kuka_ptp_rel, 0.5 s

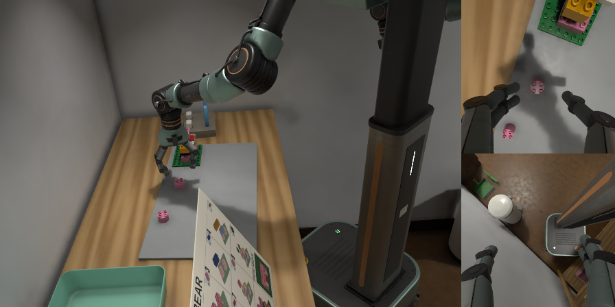R joints -58 4 140 0 -102 -91, 45 -256 204, -34 -6 -94, -7 100 -3, 126, tips 0 -75 146, 12 74 147, -12 74 147. L joints -14 42 78 43 -67 56, 324 521 81, 1 2 -100, -45 -89 -2, 67, tips 0 47 146, 12 -37 147, -12 -37 147. Torso joints 902. Base. Camera -647 1112 839, 65 -54 -54, -67 -74 -7

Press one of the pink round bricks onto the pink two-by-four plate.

R: PTP_REL {A1 -0.03, A2 -0.10, A3 0.01, A4 -0.10, A5 0.03, A6 -0.08}
L: PTP_REL {A1 0.39, A2 -0.51, A3 -2.27, A4 0.25, A5 1.36, A6 -1.04}
L: GRIP(51.7)
L: SET_thumb({thumb_x 0.0, thumb_y -7.3, thumb_z -1.0})
L: SET_index({index_x 0.0, index_y 3.6, index_z 0.0})
L: SET_middle({middle_x 0.0, middle_y 3.8, middle_z 0.0})
